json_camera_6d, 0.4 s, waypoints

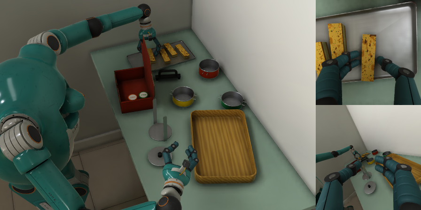R 81 144 1345, 21 -65 73, 92 39 9, 30, tips 0 -24 145, 12 23 147, -12 23 147. L -41 -270 2150, 13 84 52, -97 21 -10, 39, tips 0 28 145, 12 -29 146, -12 -28 146. Base. Camera 2151, -2 -70 -71
{"right": {"position": [0.081, 0.144, 1.345], "rotation": [0.344, -0.648, -0.680, 0.916, 0.390, 0.092], "gripper": 0.030, "thumb": [0.000, -0.024, 0.145], "index": [0.012, 0.023, 0.147], "middle": [-0.012, 0.023, 0.147]}, "left": {"position": [-0.041, -0.270, 2.150], "rotation": [0.193, 0.498, -0.845, -0.973, 0.209, -0.099], "gripper": 0.039, "thumb": [0.000, 0.028, 0.145], "index": [0.012, -0.029, 0.146], "middle": [-0.012, -0.028, 0.146]}, "base": [0.000, 0.000, 0.000]}

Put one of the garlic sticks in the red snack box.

{"right": {"position": [0.080, 0.144, 1.345], "rotation": [0.343, -0.648, -0.680, 0.916, 0.390, 0.091], "gripper": 0.030, "thumb": [0.000, -0.024, 0.145], "index": [0.012, 0.023, 0.146], "middle": [-0.012, 0.023, 0.146]}, "left": {"position": [-0.040, -0.268, 2.152], "rotation": [0.193, 0.500, -0.844, -0.973, 0.210, -0.098], "gripper": 0.034, "thumb": [0.000, 0.025, 0.145], "index": [0.012, -0.024, 0.146], "middle": [-0.012, -0.024, 0.146]}, "base": [0.000, 0.000, 0.000]}
